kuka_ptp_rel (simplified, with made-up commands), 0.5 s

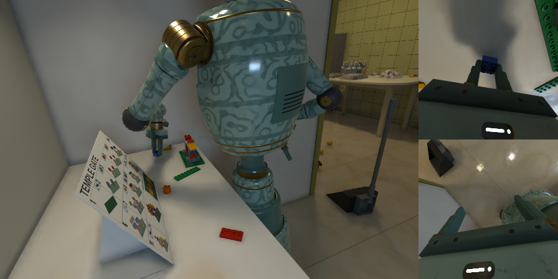R joints -44 9 0 117 134 111 113, 26 -335 732, -34 -30 -89, -62 78 -3, 110. L joints 42 26 -59 82 78 -117 9, 446 206 808, -4 19 -98, -97 -26 -1, 30. Torso joints 396. Base. Camera -492 624 1240, 72 -59 -37, -66 -75 -8

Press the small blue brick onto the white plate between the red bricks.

L: PTP_REL {A1 6.82, A2 -5.70, A3 -1.89, A4 3.23, A5 17.56, A6 -16.20, A7 35.79}
L: GRIP(20.6)
